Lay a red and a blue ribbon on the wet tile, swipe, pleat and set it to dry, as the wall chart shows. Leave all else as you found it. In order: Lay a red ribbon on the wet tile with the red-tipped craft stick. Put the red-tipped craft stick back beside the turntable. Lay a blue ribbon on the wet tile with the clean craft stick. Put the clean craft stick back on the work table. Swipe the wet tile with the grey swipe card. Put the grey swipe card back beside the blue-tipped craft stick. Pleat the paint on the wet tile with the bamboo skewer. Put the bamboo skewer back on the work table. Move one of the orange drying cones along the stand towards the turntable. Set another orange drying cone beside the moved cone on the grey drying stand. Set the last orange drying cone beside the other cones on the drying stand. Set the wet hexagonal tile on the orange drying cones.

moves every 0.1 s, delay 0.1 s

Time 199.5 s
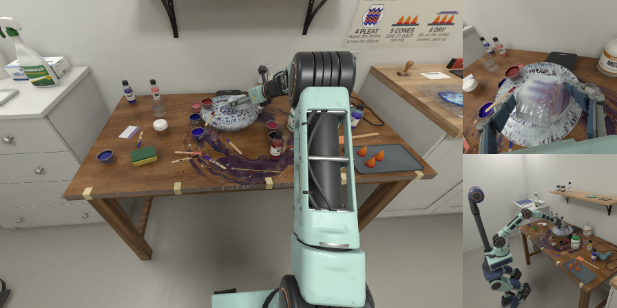C545 R510621453451558565579499561113e535539331 E496545

R545492476499517500500
R544492476500517500500
R544491476500517500500
R545491477499517500500
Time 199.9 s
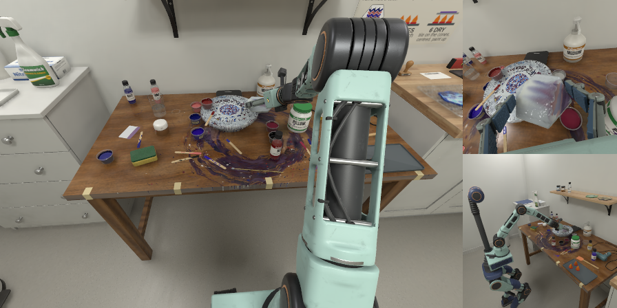C545 R530617443469558575593500538113e539526319 E496545

R545491476499518500500
R544491476500518500500
R543491477500517500500
R543492477500517500500
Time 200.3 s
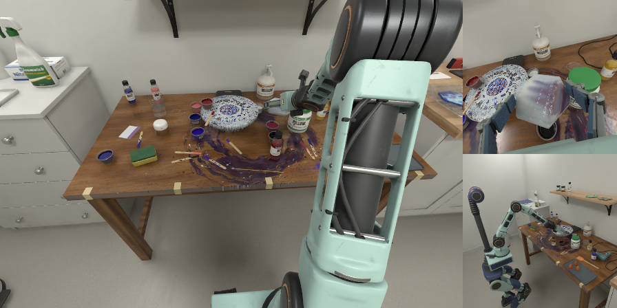C545 R550613432491559581599500511113e539518309 E496545

R544492476500518500500
R544491476500518500500
R545490476500518500500
R544491477500518500500
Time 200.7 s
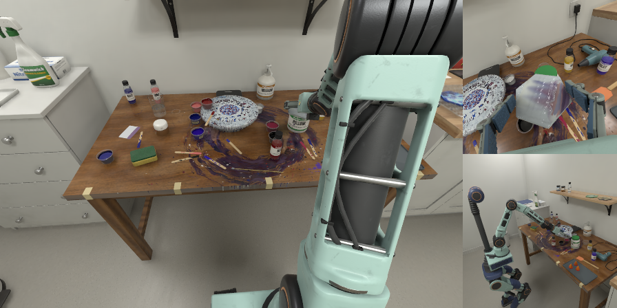C545 R569610421512559580599501485113e535514302 E496545

R544491477500518499500
R544492476500517499500
R541495478500516500500
R536500481500515500500
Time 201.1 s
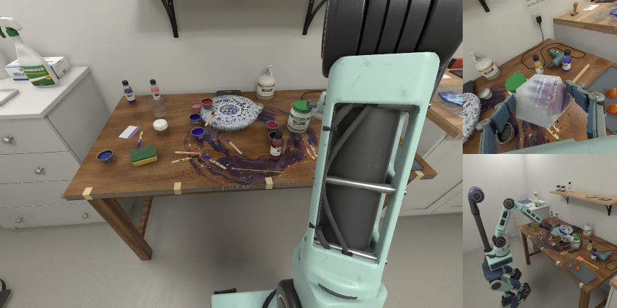C545 R589607411533559574591500459113e530512300 E496545

R529510485500512499500
R521521489501509499500
R513533493500506499500e489519529
R506539498e492522531
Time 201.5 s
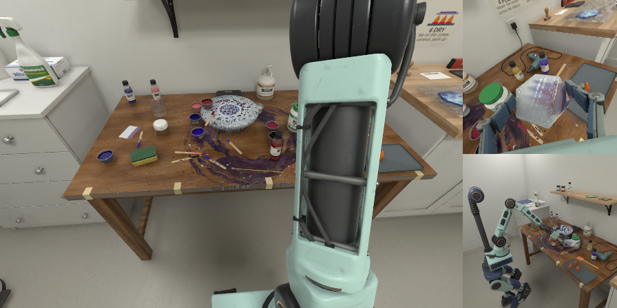C545 R602611404546559567582501443113e524515306 E496545

R502537500
R500532500
R499522499
R499514499
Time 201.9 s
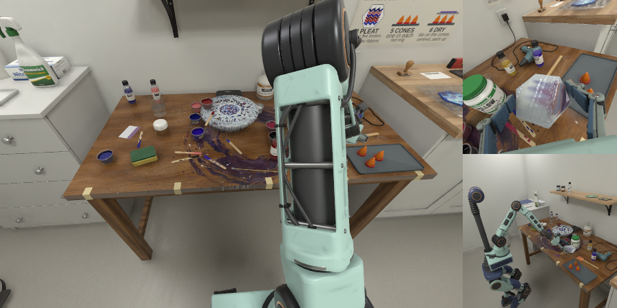C545 R604627403548558565581500441113e521525318 E496545

R500506499
hold
R500500500
hold
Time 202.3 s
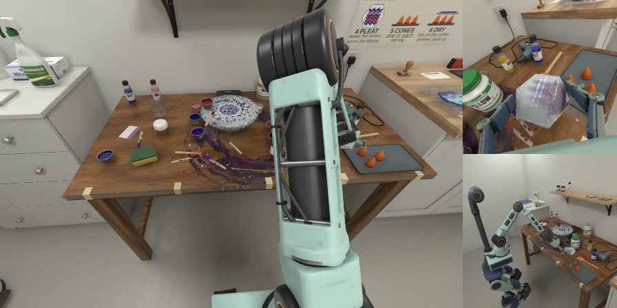C545 R604631403548559565581500441113e521527321 E496545

hold
R505499498
R512500496
R522501494
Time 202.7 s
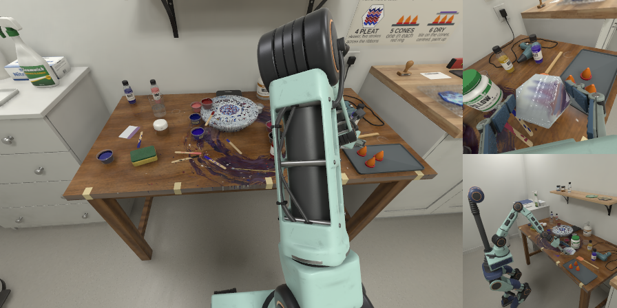C545 R605631403548559565581500441113e522527321 E496545

R530501492
R536501490
R538501490
R539501489e534501498
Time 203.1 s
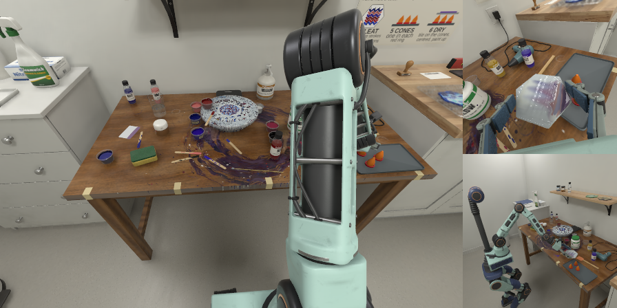C545 R617632399548559565581500441113e532528322 E496545

R537502489
R532504490
R523506494
R514508496500501500500
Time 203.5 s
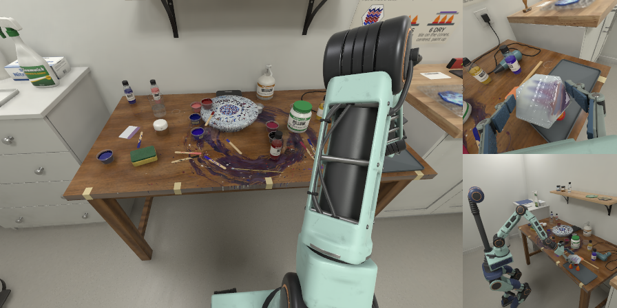C545 R633633395547559566581500441113e545529321 E496545

R507509498
R502508499
R500505500
hold
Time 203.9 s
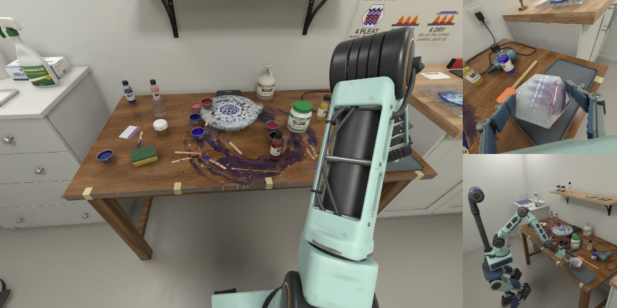C545 R637637394548559565581500441113e548532324 E496545

R500500500
hold
hold
R500500500
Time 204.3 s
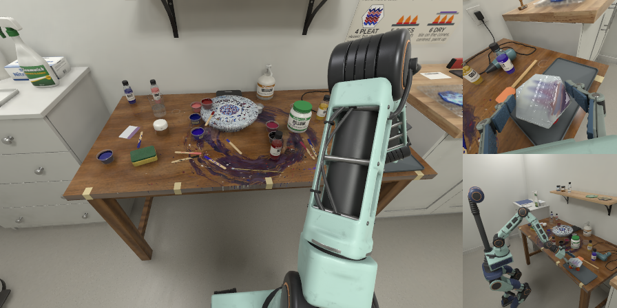C545 R637638394548559565580500441113e548533324 E496545

R500501500
R500502500
R500502500
R500502500
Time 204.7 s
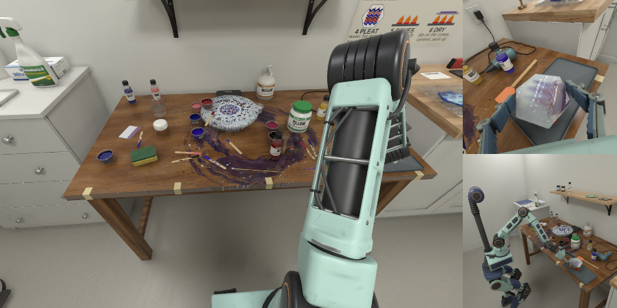C545 R637638394548559565580500441113e548533325 E496545

hold
R500501500
R500502499
R500502500
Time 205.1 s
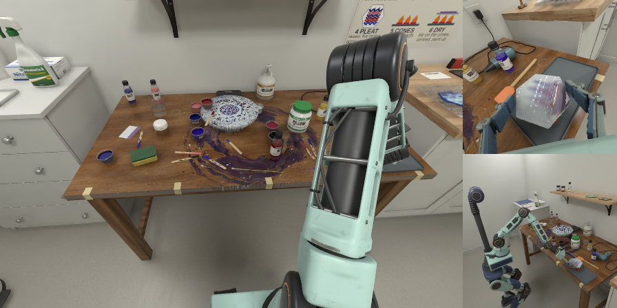C545 R637639394548559565580500441113e548534325 E496545

R500502500
hold
R499502500
R499503500
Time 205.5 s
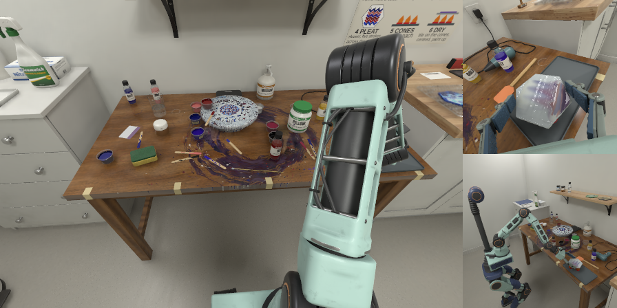C545 R637640394548559565580500441113e548535326 E496545

R500500500
hold
hold
hold
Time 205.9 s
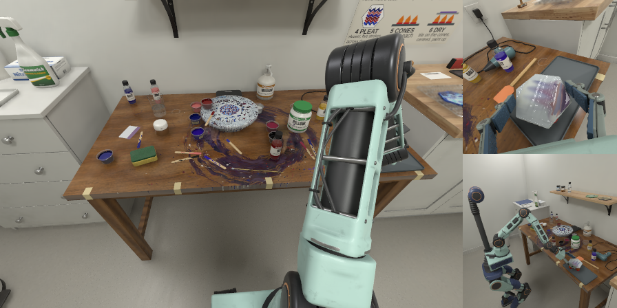C545 R637640394548559565580500441113e548535326 E496545

hold
hold
R500500500500500500520
hold
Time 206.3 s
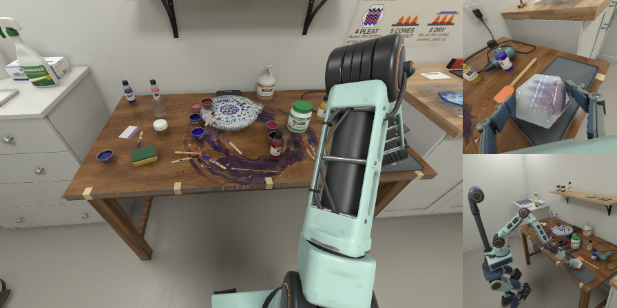C545 R637640394548559565580500441113e548535326 E496545

hold
hold
hold
hold
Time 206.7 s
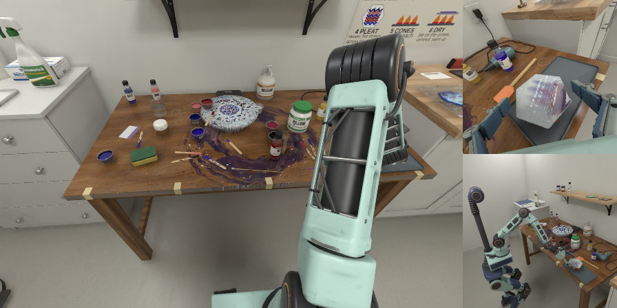C545 R637640394548559565580500441134e548535326 E496545

hold
R499498499
R498495498
R497491496
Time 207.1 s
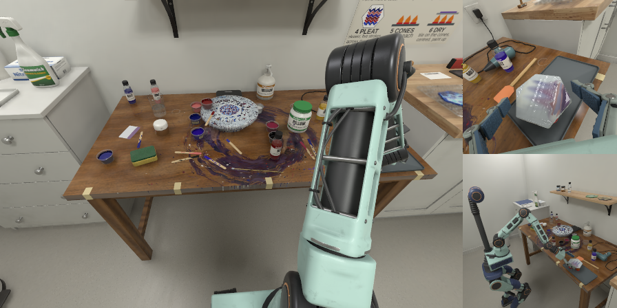C545 R637640394548559565580500441134e548534326 E496545

R496487494
R493482490
R490477486
R487472481
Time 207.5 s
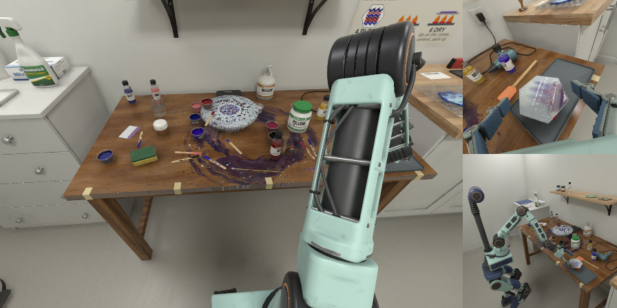C545 R635634391548559565581500441134e546529321 E496545

R484469478
R484470478
R486474481
R490481486
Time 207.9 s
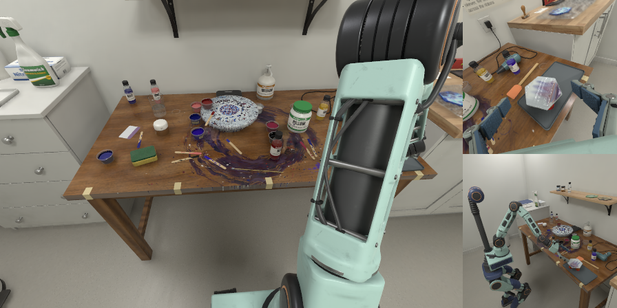C545 R629621382548559565581500441134e541517308 E496545

R493488492
R497495496
hold
hold
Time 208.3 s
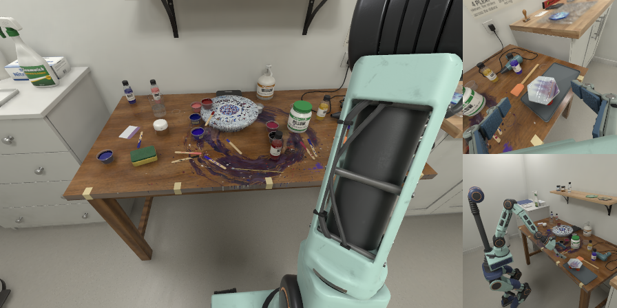C545 R625615378548559565581500441134e538512300 E496545

hold
hold
hold
hold
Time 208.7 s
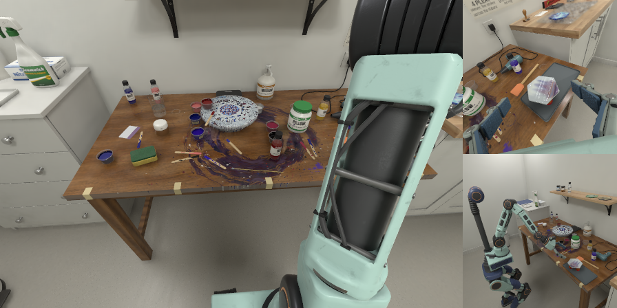C545 R625615378548559565581500441134e538512300 E496545

hold
hold
hold
hold
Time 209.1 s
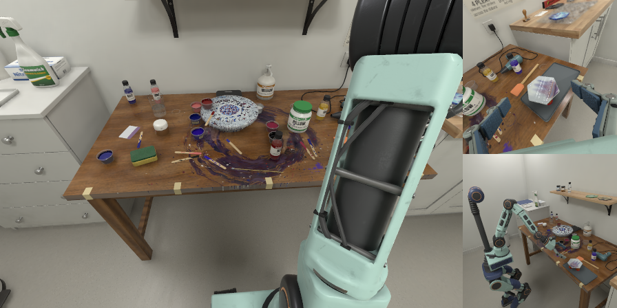C545 R625615378548559565581500441134e538512300 E496545

hold
hold
hold
hold
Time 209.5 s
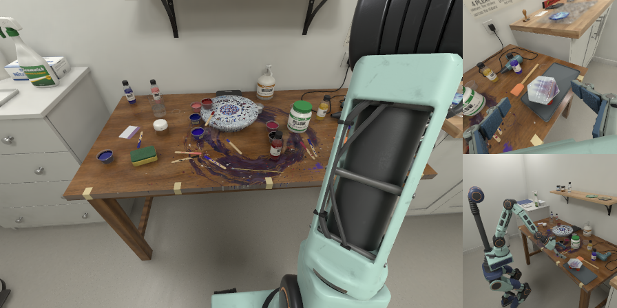C545 R625615378548559565581500441134e538512300 E496545

hold
hold
hold
hold
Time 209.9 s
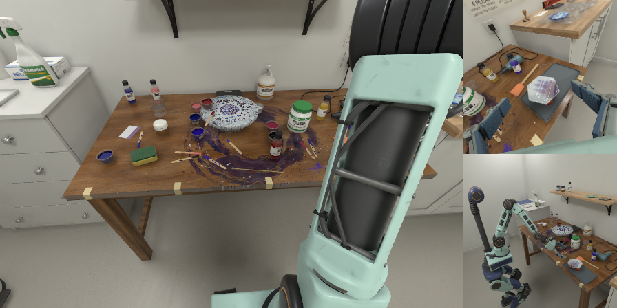C545 R625615378548559565581500441134e538512300 E496545

done
